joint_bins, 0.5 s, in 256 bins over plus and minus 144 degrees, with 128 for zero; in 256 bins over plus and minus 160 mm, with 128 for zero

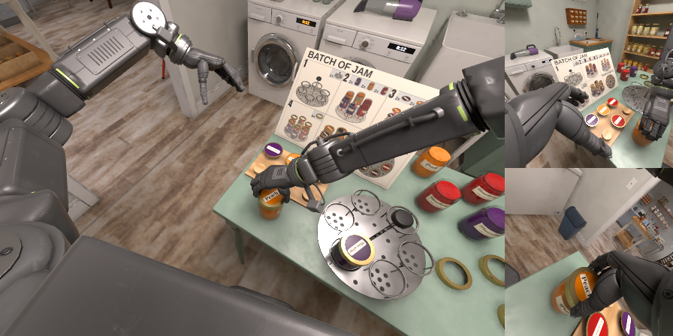R joints 116 5 -143 112 46 2 54, 380 56 103, 0 0 -100, -3 100 0, 65, tips 11 -1 105, 18 77 105, 3 78 105, -11 75 102, -23 73 91. L joints 71 58 -61 82 123 -74 -8, 529 229 272, -41 -49 -77, -77 64 0, 81, tips 13 11 103, 18 -89 104, 4 -89 105, -10 -90 102, -24 -87 86. Torso joints 791. Base. Camera 123 26 599, 54 17 -82, 30 -95 0

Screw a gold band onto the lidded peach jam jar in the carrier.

109 136 148 136 118 80 158 161 129 128 129 128 128 128 128 128 128 128 128 128 128 128 128 128 128 128 128 128 128 128 255 128 128 128 128 128 128 128 128 128 128 128 128 128 128 128 128 128 128 128
